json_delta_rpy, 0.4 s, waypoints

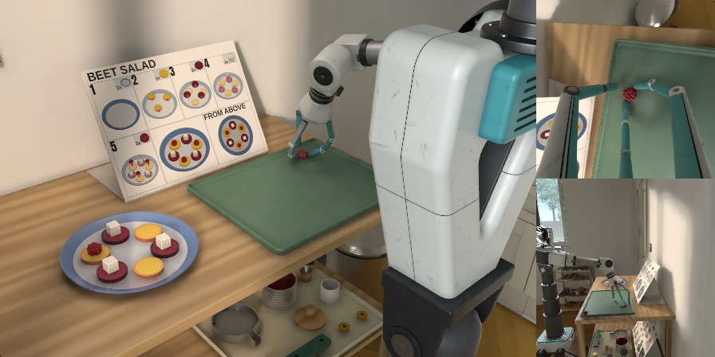R 686 -441 25, 41 -15 -90, -85 30 -43, 36, tips 0 -23 200, 21 12 200, -22 12 199. Base. Camera -251 497 686, 65 -58 -49, -65 -76 2

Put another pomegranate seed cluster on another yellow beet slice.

{"arm": {"position": {"x": 1.0, "y": -0.6, "z": -1.5}, "rotation": {"roll": -0.1, "pitch": -0.1, "yaw": -0.1}, "grip": 0.04, "thumb": {"thumb_x": 0.0, "thumb_y": 12.0, "thumb_z": -3.6}, "index": {"index_x": -15.9, "index_y": -8.3, "index_z": -4.6}, "middle": {"middle_x": 15.0, "middle_y": -8.5, "middle_z": -4.5}}, "base": {"forward": 0.0, "left": 0.4, "turn_left": 0.0}}
